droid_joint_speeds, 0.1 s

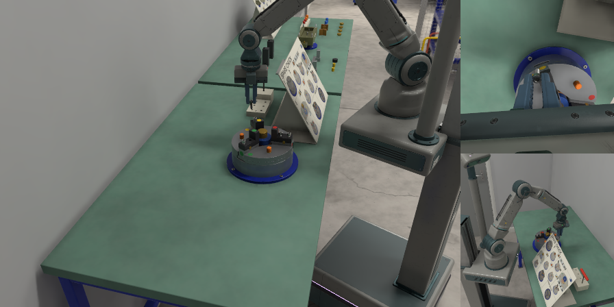R joints -51 32 -17 100 11 49 81, 465 320 1028, 1 0 -100, -79 -61 0, 12. Torso joints 596. Base. Camera -357 1366 1679, 56 -62 -55, -76 -65 -4

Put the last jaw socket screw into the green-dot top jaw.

[-0.58, -0.02, -0.23, -0.13, 0.10, 0.21, 1.39, 1.00, 0.000, 0.000, 0.000, 0.00]
